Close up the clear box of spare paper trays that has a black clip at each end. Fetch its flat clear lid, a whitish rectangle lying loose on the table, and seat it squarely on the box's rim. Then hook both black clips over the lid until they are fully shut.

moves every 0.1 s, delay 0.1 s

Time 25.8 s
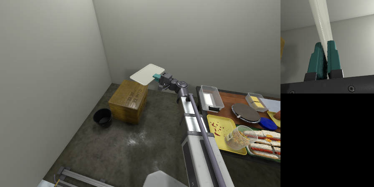C543 R527601407427500568500400500006e560601348 E528544

R559499559500538500500
R562499553500538500500
R565499545500537500500
R567500539500537500500
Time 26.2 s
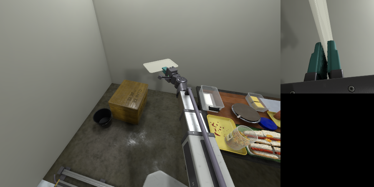C543 R552601432472500596500400500006e563601362 E528544

R568499531500538500500
R567499523500538500500
R565499515500537500500
R564501509500537500500
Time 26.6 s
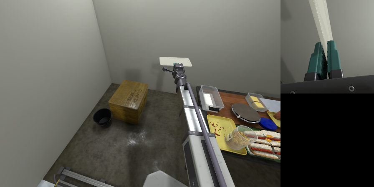C543 R575601443515500599500400500006e564601370 E528544

R561500502500537500500
R557500496500537500500
R553499489501537500500
R548498484501538499500
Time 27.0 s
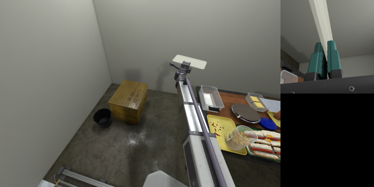C543 R598601444559501581501400500006e566601380 E528544

R542497479501538498500
R536496476501537497500
R529495472501537497500
R523494470501537497500
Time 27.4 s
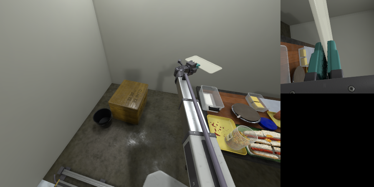C543 R615600437590499543499400499006e568601391 E528544

R514494468501537496500
R508494469501536496500
R502495474500530497500
R499496481500523498500
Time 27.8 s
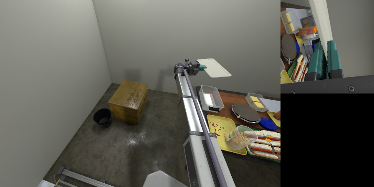C543 R622598425600495496495400500006e570601402 E528544

R498497489500513498500
R498498495500506499500
hold
R500500500
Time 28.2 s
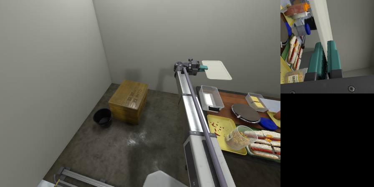C543 R621597420597492475493400501006e571601407 E528544

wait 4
R501500500
hold
hold
hold
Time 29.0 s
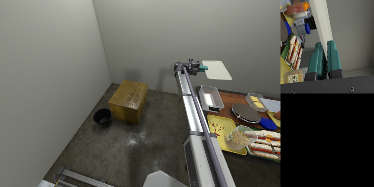C543 R622597420597493475493400501006e571601407 E528544

hold
R500502500e500503500
R500507500e500508500
R500513500e500514500
R500519500e500519500
R500524500e500522500
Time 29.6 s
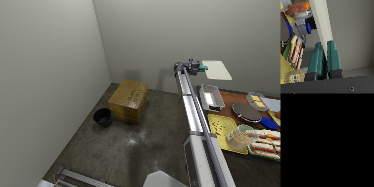C543 R622597420597492475493400501006e571600407 E528544

R500529500e500525500
R500530500e500525500
R500530500e500525500
R500529500e500524500
